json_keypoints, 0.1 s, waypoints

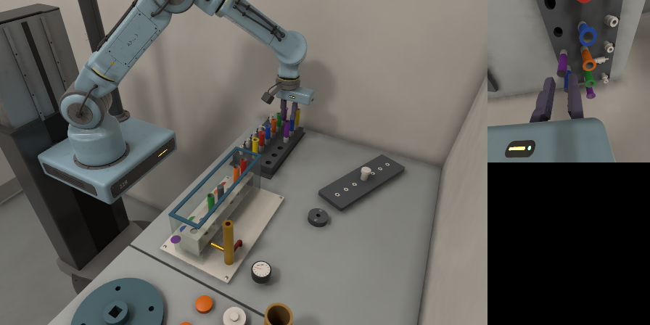R 535 311 949, 0 0 -100, -100 0 0, 22. Camera 857 -538 1464, -38 69 -62, 88 48 0
{"arm": {"points": [535.4, 310.8, 1068.9, 556.2, 310.7, 948.9, 514.7, 310.8, 948.9]}}

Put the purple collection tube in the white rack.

{"arm": {"points": [536.1, 310.4, 1042.9, 557.3, 310.1, 923.0, 515.8, 310.3, 922.8]}}
